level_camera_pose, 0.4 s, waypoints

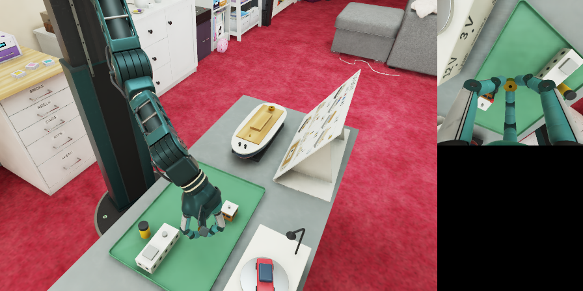R -35 644 413, 0 100 -5, -92 2 40, 19, tips 0 -17 152, 16 9 152, -16 9 152. Base. Camera 1516, 1 66 75, 100 -1 0
R491661353500600495408502540019t500500500i500500500m500500500 B500500500

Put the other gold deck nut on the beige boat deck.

R491659361507596473400506495005t500510496i487494494m514493493 B500500499
